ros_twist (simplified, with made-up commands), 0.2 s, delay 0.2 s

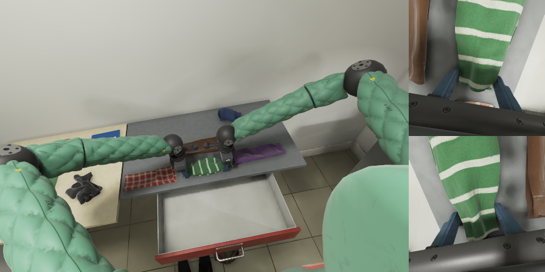R 685 -41 773, 1 8 -100, 99 -12 0, 65. L 709 143 775, -2 -13 -99, -99 13 0, 63. Base. Camera 145 148 1645, 64 -13 -75, -28 -96 -7

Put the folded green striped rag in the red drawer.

right_twist: {linear: {x: 0.000, y: 0.000, z: 0.000}, angular: {x: 0.00, y: 0.00, z: 0.00}}
right_gripper: {position: 0.065}
left_twist: {linear: {x: 0.002, y: -0.001, z: 0.000}, angular: {x: -0.04, y: -0.01, z: 0.00}}
left_gripper: {position: 0.067}
cmd_vel: {linear: {x: 0.000, y: 0.000}, angular: {z: 0.00}}
